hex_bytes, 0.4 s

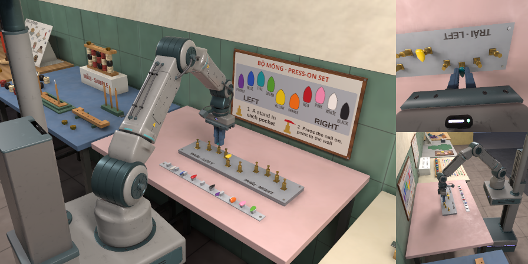R 87 695 1294, 0 100 0, -72 0 69, 13. Base. Camera 1581, 0 45 89, 100 -1 0

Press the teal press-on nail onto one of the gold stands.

801800808800800800B98800800800
